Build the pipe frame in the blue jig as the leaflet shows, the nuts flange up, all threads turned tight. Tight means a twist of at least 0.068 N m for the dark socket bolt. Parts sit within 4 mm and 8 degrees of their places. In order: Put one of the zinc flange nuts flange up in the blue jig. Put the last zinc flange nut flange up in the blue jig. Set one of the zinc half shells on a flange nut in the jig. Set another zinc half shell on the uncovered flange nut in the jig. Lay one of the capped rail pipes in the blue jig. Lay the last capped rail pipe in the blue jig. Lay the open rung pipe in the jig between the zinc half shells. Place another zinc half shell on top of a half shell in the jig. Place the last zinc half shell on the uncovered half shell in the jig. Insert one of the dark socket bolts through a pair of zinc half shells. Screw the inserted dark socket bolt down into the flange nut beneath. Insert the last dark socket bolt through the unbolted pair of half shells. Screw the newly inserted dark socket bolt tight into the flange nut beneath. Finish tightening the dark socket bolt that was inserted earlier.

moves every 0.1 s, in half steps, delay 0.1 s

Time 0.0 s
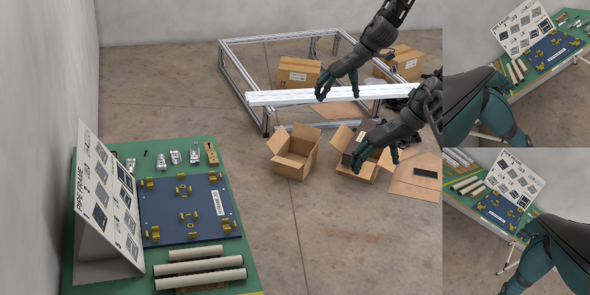C535 R593691593500600500401500483096t515488623i521606624m504606625r487607622e668585646 L603696515500600500599500517096t515512623i521394624m504394625r487393622e625639427

hold
Rm500498500
Ri498500500m500481499r500489501
Ri496500500m500456485r500458494
Ri495500500m502445462r502437467
Rm502460457r503450448
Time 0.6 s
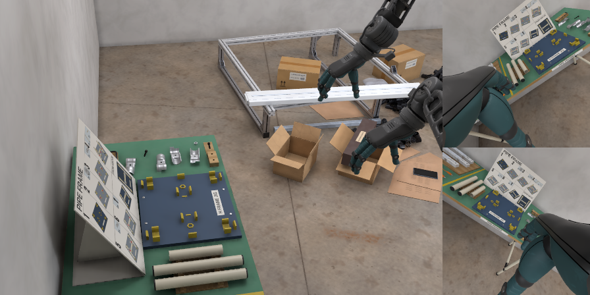C535 R593691593500600500401500483080t515488623i517606624m504560609r488562613e668585646 L603696515500600500599500517096t515512623i521394624m504394625r487393622e625639427

Ri498500500m502483470r502479458
Rm501496487r501496480
Rm500499494r500499493
Rt500501500i500499500m500500495r500500495
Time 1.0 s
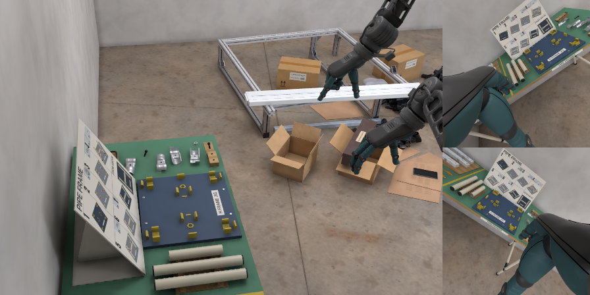C535 R593691593500600500401500483072t515488623i515605624m506543578r490539570e668585646 L603696515500600500599500517096t515512623i521394624m504394625r487393622e625639427

R500498500t500512501i500489501r500501496 L499490496
R500496500t500515501i500487501 L498474490
R500494500t500513498i500485495 L496448478
Rt500511492i500486487 L494422468
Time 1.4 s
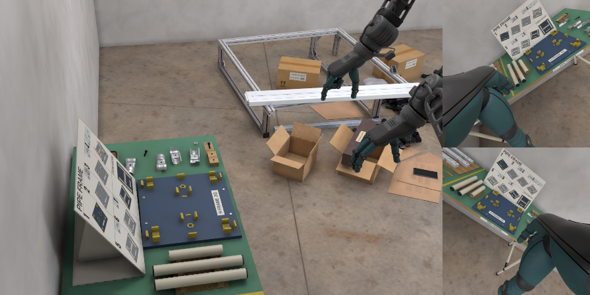C535 R593691593500600500401500483050t515502624i515590624m506544574r490540566e669584645 L603691513500600500599500517096t515512623i521394624m504394625r487393622e625637425

Rt501513484i501487483 L495404460e513452459
Rt501510485i501490488 L496396456e517448456
Rt501511490i501490495e500500502 L501396451e522446453
Rt501511496i501489499 L509396446e528442452
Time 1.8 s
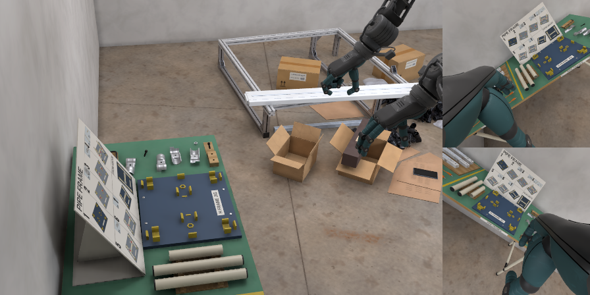C535 R593690593500600500401500483027t517517607i517574608m506544574r490540566e669584645 L602671504500600500599500517096t515512623i521394624m504394625r487393622e629627416

Rt501512499i501495500 L514400443e537428445
Ri501495500 L520400440e545428443
Rt499497499i500498499 L525404437e556426439
Rt500501498i501492497m500500498r500500498 L529408434e564436438
